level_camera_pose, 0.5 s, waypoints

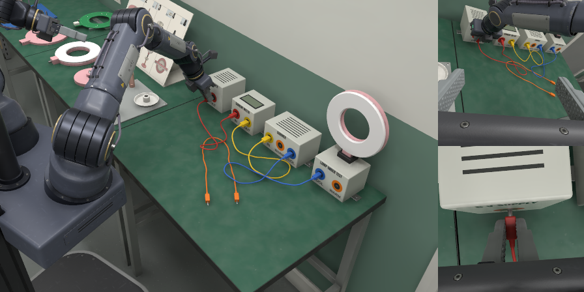R -20 878 1367, 34 91 25, 62 -2 -78, 12. L -389 590 1230, 91 41 8, 26 -40 -88, 110. Base. Camera 934, 1 63 78, 100 -2 0
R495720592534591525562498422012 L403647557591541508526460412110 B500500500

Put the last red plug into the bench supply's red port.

R498719595534591525562498422000
